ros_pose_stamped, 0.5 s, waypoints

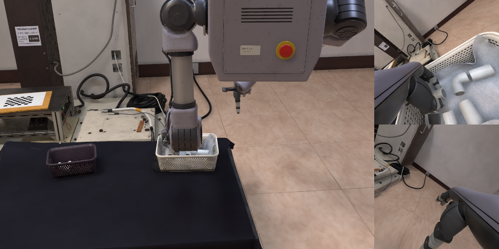R 691 21 428, 27 0 -96, 96 0 27, 96, tips 15 -12 123, 26 105 124, 5 106 125, -16 106 122, -40 102 103. L 384 283 345, 0 0 -100, -97 -26 0, 9, tips 14 -29 124, 22 -62 125, 5 -43 69, -11 -40 60, -27 -38 55. Base. Camera -1149 119 1210, 90 7 -44, 7 -100 -2
right_pose: {position: {x: 0.6914, y: 0.0213, z: 0.4279}, orientation: {x: 0.700, y: 0.700, z: 0.099, w: 0.097}}
right_gripper: {position: 0.0960}
right_thumb: {thumb_x: 0.0150, thumb_y: -0.0120, thumb_z: 0.1231}
right_index: {index_x: 0.0259, index_y: 0.1054, index_z: 0.1244}
right_middle: {middle_x: 0.0050, middle_y: 0.1063, middle_z: 0.1253}
right_ring: {ring_x: -0.0161, ring_y: 0.1062, ring_z: 0.1217}
right_little: {little_x: -0.0397, little_y: 0.1020, little_z: 0.1032}
left_pose: {position: {x: 0.3839, y: 0.2826, z: 0.3450}, orientation: {x: 0.794, y: -0.607, z: 0.001, w: 0.000}}
left_gripper: {position: 0.0093}
left_thumb: {thumb_x: 0.0138, thumb_y: -0.0286, thumb_z: 0.1242}
left_index: {index_x: 0.0218, index_y: -0.0624, index_z: 0.1254}
left_middle: {middle_x: 0.0050, middle_y: -0.0435, middle_z: 0.0685}
left_ring: {ring_x: -0.0114, ring_y: -0.0399, ring_z: 0.0604}
left_little: {little_x: -0.0271, little_y: -0.0376, little_z: 0.0550}
base: {forward: 0.0000, left: 0.0000, turn_left: 0.000}

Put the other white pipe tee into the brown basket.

right_pose: {position: {x: 0.6913, y: 0.0215, z: 0.4280}, orientation: {x: 0.700, y: 0.700, z: 0.099, w: 0.097}}
left_pose: {position: {x: 0.3812, y: 0.2826, z: 0.4200}, orientation: {x: 0.794, y: -0.608, z: 0.000, w: 0.001}}
left_gripper: {position: 0.0000}
left_thumb: {thumb_x: 0.0166, thumb_y: -0.0432, thumb_z: 0.1204}
left_index: {index_x: 0.0208, index_y: -0.0485, index_z: 0.1204}
left_middle: {middle_x: 0.0050, middle_y: -0.0435, middle_z: 0.0646}
left_ring: {ring_x: -0.0114, ring_y: -0.0409, ring_z: 0.0575}
left_little: {little_x: -0.0271, little_y: -0.0386, little_z: 0.0524}
base: {forward: -0.0001, left: -0.0001, turn_left: 0.000}
